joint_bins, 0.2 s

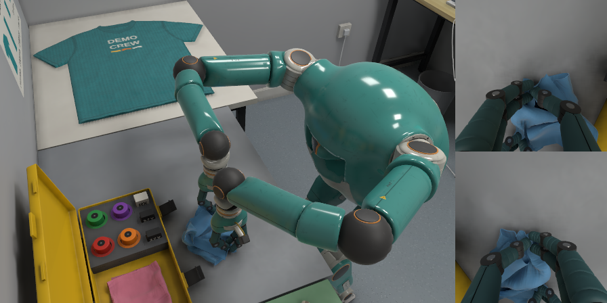R joints 122 50 -78 105 -85 86 102, 481 -38 798, 1 1 -100, -94 34 -1, 0, tips 0 -9 146, 12 4 146, -12 5 147. L joints 132 56 -95 103 -77 76 69, 509 82 798, 0 0 -100, 100 -6 0, 0, tips 0 7 145, 12 -4 146, -12 -4 147. Torso joints 310. Base. Camera 789 584 1689, -35 -63 -70, -88 48 0

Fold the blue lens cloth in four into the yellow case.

130 129 130 128 130 130 125 0 128 128 128 128 128 128 128 128 128 130 130 129 129 129 130 127 0 128 128 128 128 128 128 128 128 128 128 128 128 128
